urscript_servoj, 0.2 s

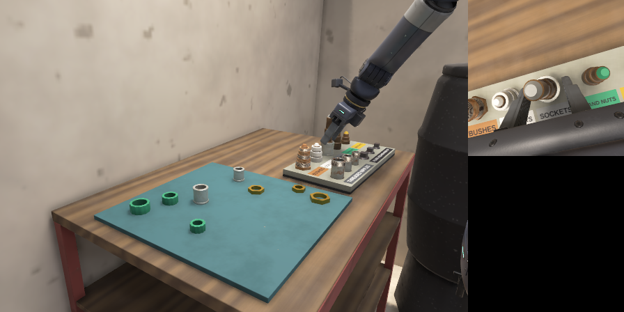R joints 40 50 83 38 28 112, 538 -319 897, 49 -3 -87, -6 -100 0, 49. Torso joints 530. Base. Camera 204 628 1168, 55 -77 -32, -81 -59 0
servoj([0.7030, 0.8676, 1.4550, 0.6673, 0.4943, 1.9552])
rq_move(142)
set_torso([0.530])
set_base([0.000, 0.000, 0.0000])

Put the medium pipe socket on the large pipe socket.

servoj([0.7015, 0.7793, 1.4437, 0.5685, 0.5748, 2.0704])
rq_move(141)
